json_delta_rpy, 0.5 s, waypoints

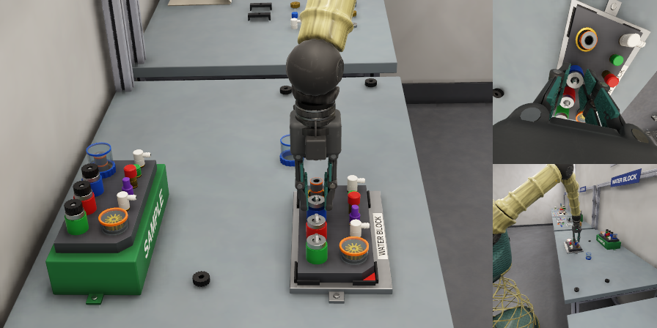R 772 -73 943, 0 1 -100, -89 45 0, 27. Camera 1275 918 1684, -31 -80 -52, -92 39 -5

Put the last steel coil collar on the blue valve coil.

{"arm": {"position": {"x": 0.3, "y": -1.5, "z": -2.8}, "rotation": {"roll": 0.0, "pitch": 0.4, "yaw": -0.3}, "grip": 0.21}}
